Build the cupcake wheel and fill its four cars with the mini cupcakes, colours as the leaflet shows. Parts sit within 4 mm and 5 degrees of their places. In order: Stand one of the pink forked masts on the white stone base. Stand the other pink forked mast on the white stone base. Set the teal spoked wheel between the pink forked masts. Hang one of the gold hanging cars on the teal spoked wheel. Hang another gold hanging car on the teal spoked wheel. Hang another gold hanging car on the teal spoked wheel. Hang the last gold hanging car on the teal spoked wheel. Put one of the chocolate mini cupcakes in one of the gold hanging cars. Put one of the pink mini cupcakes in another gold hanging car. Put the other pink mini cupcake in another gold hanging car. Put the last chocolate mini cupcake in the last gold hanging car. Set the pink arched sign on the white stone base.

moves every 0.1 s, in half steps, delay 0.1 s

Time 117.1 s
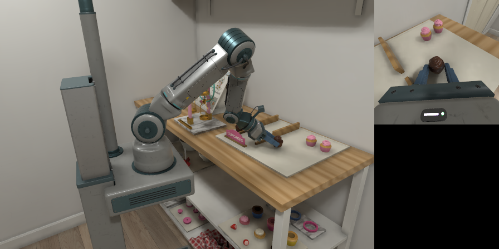C523 R590645518581559492490500401040e537535476

R468446535500492500500e458456507
R468456537500492500500
R473468530500494500500
R486482516
hold
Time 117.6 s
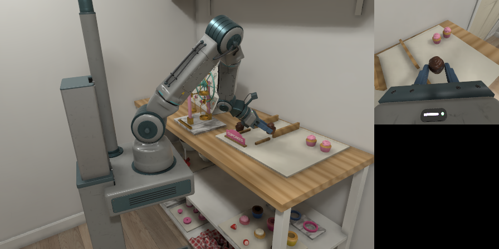C523 R583632526581559498498500400040e527525477

R501500502
R500500500
hold
hold
R495498505
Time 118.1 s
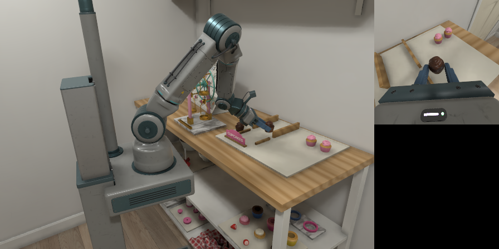C523 R582631527581559499498500400040e527524477

R487494512500498500500
R472486526500496500500
R459482540500492500500
R442476556500488500500
R428474566500486500500e475484529
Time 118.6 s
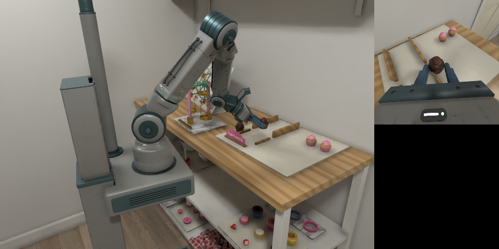C523 R576628533581559502502500400040e524522480

R417472569500484500500e471484532
R412476568500484500500e471484532
R409478565500484500500e468486535
R405482562500484500500e470488535
R404484558500482500500e470490535
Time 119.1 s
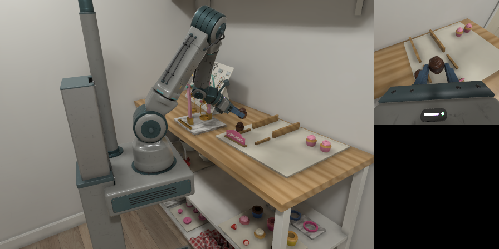C523 R555622550580559513516500401040e517518488

R401486555500482500500e470492535
R398488551500482500500e472494536
R395490548500484500500e475498540
R396494546500484500500e476502543
R396498544500484500500e480506549
